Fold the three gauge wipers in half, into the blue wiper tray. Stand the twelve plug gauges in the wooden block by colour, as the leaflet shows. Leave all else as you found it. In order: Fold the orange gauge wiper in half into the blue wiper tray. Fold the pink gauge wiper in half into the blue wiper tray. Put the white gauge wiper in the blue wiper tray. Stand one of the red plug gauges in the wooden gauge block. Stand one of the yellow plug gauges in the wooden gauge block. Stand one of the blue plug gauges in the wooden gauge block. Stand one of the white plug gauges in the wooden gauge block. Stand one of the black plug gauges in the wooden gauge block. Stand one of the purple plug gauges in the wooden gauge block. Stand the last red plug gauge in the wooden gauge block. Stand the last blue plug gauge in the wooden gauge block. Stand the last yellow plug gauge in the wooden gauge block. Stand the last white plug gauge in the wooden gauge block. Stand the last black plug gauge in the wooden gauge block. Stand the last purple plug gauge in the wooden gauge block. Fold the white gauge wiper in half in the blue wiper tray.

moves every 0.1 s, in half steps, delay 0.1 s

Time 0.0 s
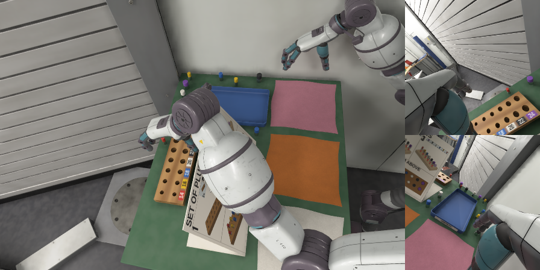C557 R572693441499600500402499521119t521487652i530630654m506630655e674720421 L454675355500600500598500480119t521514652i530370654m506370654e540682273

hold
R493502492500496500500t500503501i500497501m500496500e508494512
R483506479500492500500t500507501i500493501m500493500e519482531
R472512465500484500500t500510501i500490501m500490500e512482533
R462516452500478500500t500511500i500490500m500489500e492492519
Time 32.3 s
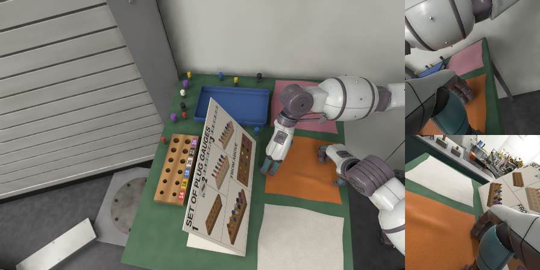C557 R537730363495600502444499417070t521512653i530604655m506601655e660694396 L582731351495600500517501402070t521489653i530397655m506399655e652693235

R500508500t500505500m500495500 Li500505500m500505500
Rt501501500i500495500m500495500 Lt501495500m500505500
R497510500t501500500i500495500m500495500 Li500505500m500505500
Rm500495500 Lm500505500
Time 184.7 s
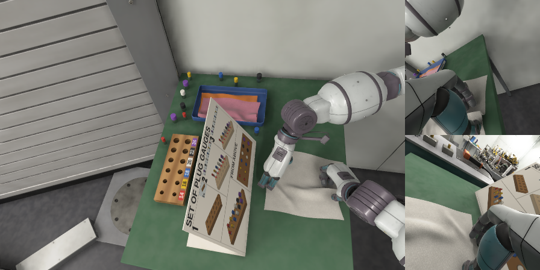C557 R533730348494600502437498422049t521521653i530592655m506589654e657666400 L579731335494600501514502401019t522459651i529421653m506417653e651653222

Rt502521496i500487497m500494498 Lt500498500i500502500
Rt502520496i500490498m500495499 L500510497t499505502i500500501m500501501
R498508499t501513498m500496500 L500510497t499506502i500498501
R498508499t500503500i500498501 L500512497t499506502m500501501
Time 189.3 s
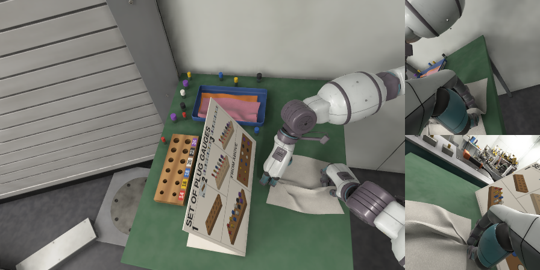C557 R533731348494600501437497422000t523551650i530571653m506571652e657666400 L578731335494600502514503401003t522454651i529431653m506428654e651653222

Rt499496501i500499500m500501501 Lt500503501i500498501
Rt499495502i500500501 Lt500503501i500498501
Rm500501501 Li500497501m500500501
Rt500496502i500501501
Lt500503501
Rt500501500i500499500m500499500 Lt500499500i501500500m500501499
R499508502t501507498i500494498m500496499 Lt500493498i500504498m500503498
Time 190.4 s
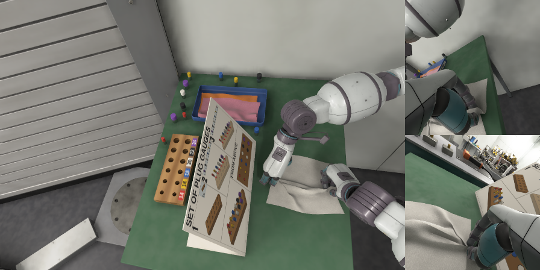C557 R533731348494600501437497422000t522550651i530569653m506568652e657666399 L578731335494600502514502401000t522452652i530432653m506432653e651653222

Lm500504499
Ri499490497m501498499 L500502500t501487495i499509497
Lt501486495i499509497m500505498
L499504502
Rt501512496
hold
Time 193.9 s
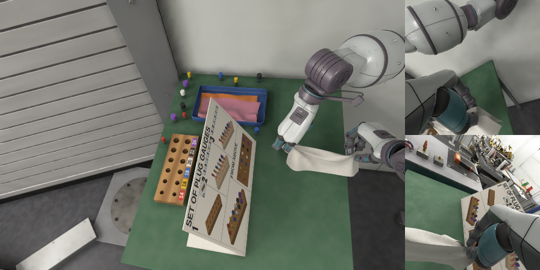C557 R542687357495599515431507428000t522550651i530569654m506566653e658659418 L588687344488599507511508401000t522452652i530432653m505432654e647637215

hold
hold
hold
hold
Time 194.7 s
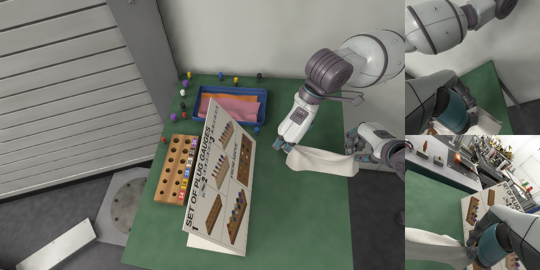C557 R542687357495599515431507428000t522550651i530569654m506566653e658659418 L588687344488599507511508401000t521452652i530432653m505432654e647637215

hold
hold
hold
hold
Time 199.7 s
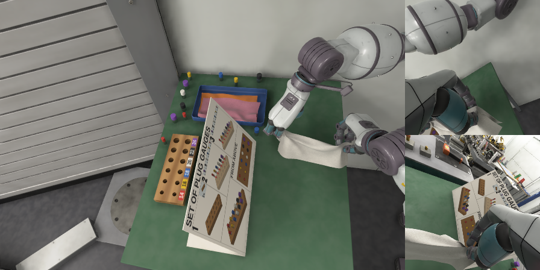C557 R536687374497599516422507438000t522550651i530568654m506566653e659659419 L580687354489599508498508400000t521451651i530432653m505432653e618637219

B526536448
B526536448
B526535449
B524533452
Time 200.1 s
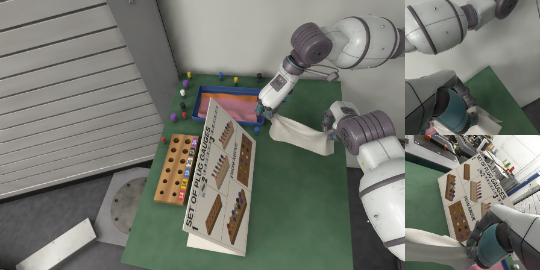C557 R533687390499599516414507449000t522550651i530568654m506566653e661659418 L574687365490599510485508402000t521451651i530432653m505432654e597637225

B522530456
B519526462
B516522469
B512517476
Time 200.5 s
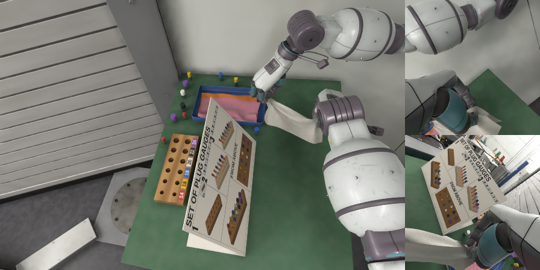C557 R531687408501599516408507462000t522550651i530568654m506566653e662659418 L568687377492599511471508405000t521451651i530432653m505432654e570637236

B507511484
B504505493
B507503499
B517505501
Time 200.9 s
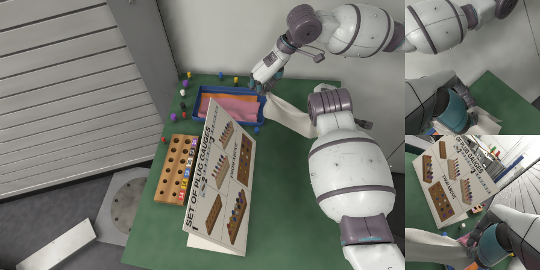C557 R531687413502599516407507465000t522550651i530568654m506566653e663659418 L567687381492599511467508406000t521451651i530432653m505432654e565637239

B531511500
B544516500
B554519499
B559521500
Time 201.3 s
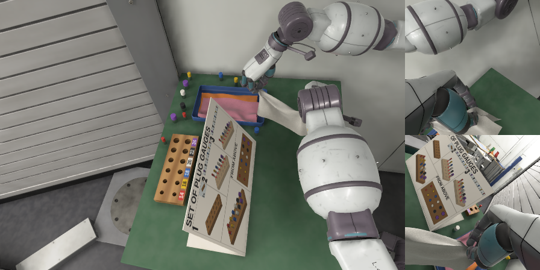C557 R522686415501599516406506465000t522550651i530568654m506566653e651659421 L558686383491599511467508406000t521451651i530432653m505432654e554637241

B560521500
B557520500
B551518499
B541515499
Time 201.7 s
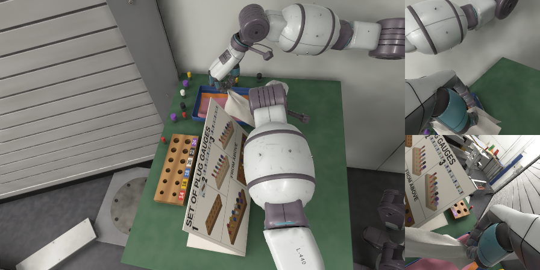C557 R495687421502599516407507465000t522550651i530568654m506566653e626659426 L530687389492599511467508406000t521451651i530432653m505432654e529637247

B529510500
B515505500
hold
hold
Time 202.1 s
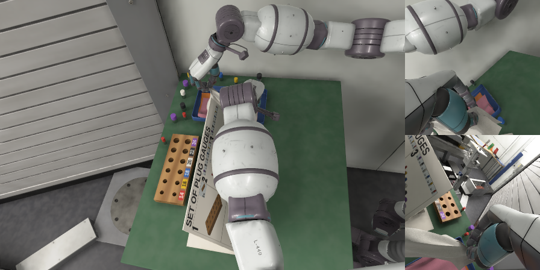C557 R480688425502599516407508465000t522550651i530568654m506566653e612659429 L516688393493599511467508406000t521451651i530432653m505432654e515638250

hold
hold
hold
hold
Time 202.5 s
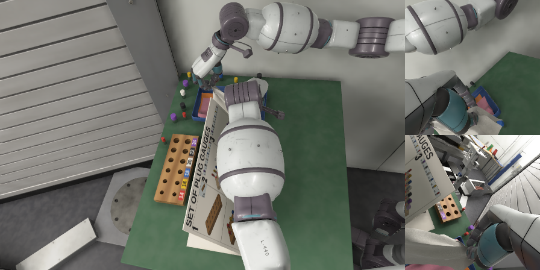C557 R483686424501599516406507465000t522550651i530568654m506566653e613659429 L518686392492599511467508406000t521451651i530432653m505432654e516637250

hold
hold
hold
hold
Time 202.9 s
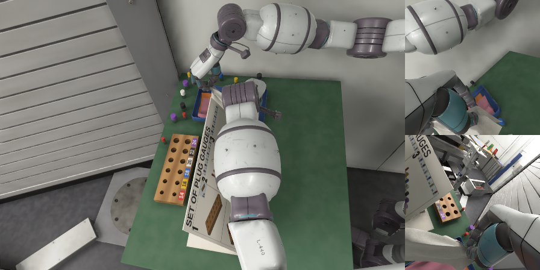C557 R482687424502599516406507465000t522550651i530568654m506566653e613659429 L517686392492599511467508406000t521451651i530432653m505432654e515637250

R497502500
L497500500
L500498500
hold
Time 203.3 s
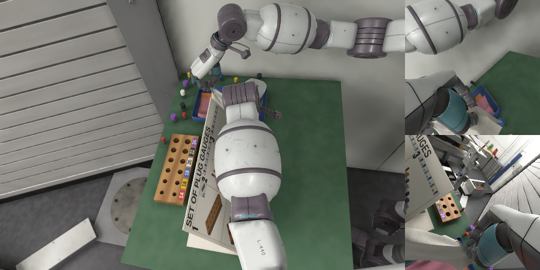C557 R481687424502599516407507465000t522550651i530568654m506566653e612659429 L517687393492599511467508406000t521451651i530432653m505432654e515637250

hold
hold
hold
hold
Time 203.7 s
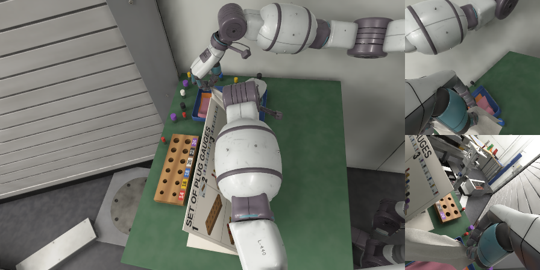C557 R482687424502599516406507465000t522550651i530568654m506566653e612659429 L517687392492599511467508406000t521451651i530432653m505432654e515637250

hold
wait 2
R497500500500496500500 L501500506500498500500
R493500502500492500500 L501500511500496500500
R493500502500490500500 L503502512500496500500
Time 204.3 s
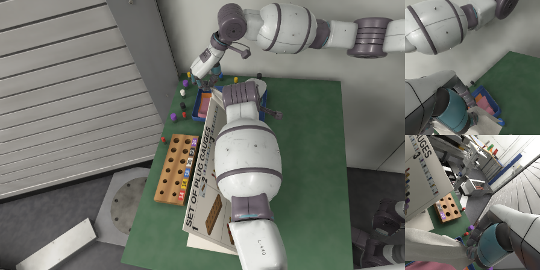C557 R482687424502599516407507464000t522550651i530568654m506566653e612659429 L517687393492599511468508406000t521451651i530432653m505432653e515637250

R495502503500492500500 L501502511502496501500
R493502502500492500500 L501502511502496501500
R492500501500492500500 L503500512500496503500
R492500501500490500500 L503500512499496502500
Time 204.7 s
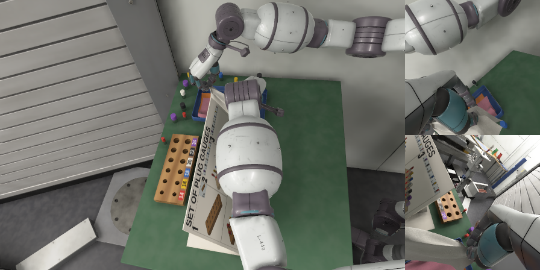C557 R480687425500599516409507459000t522550651i530568654m506566653e611657429 L518687395492599512470509405000t521451651i530432653m505432653e515638252

R494502501500490500500 L501502511500496500500
R494502501500492500500 L500502510500496500500
R493504502500492500500 L501502511502496501500
R493502502500490500500 L501502511502496501500
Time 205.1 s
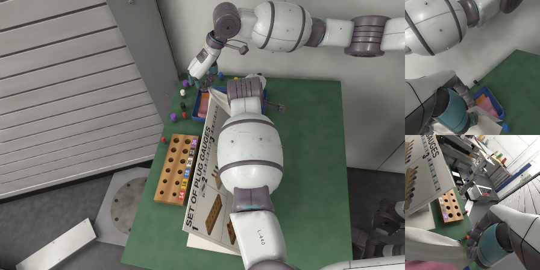C557 R479687425500599516412507453000t522550651i530568654m506566653e609656428 L518687398491599511473508404000t521451651i530432653m505432653e515638255

R494504501500490500500 L501504511500496500500
R494504501500492500500 L501504511499496502500
R494504501500492500500 L501502511500496503500
R493502502500492500500 L501502511502496501500
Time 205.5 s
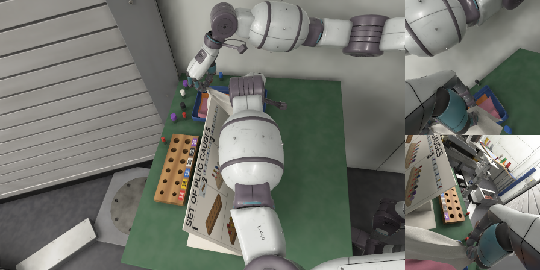C557 R477688425498599516416507446000t522550651i530568654m506566653e607654427 L518688401490599511476508403000t521451651i530432653m505432653e515639257

R493502502502490501500 L501502511502496501500
R494502501502490501500 L501504511500496500500
R494504501500492500500 L500504510500496500500
R494504501500492500500 L498506512500496500500
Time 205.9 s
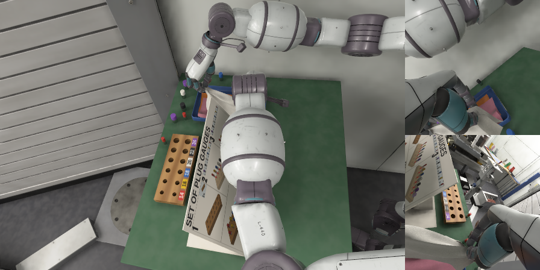C557 R476689425497599517420507441000t522550651i530568654m506566653e605653427 L518689403489599511479508403000t521451651i530432653m505432653e515640259

R494504501500492500500 L500504513500496503500
R494506501500492500500 L501504511500496503500
R494506501500492500500 L500504510502496501500
R496506499500492500500 L500506510500496500500
